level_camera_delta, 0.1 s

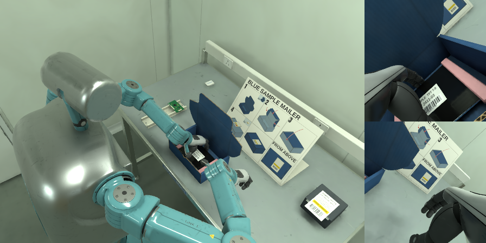R 202 963 567, 0 100 0, 90 0 43, 49, tips 15 15 124, 21 78 126, 4 79 125. L 71 1066 808, 0 100 0, -81 0 -58, 96, tips 16 11 123, 21 -99 125, 4 -100 125. Base. Camera 1093, 0 72 69, 100 0 0

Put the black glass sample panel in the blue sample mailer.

R500500500500500500501t500500500i500500500m500500500 L500510500500500500485t500483504i500511502m500505500 B500500500
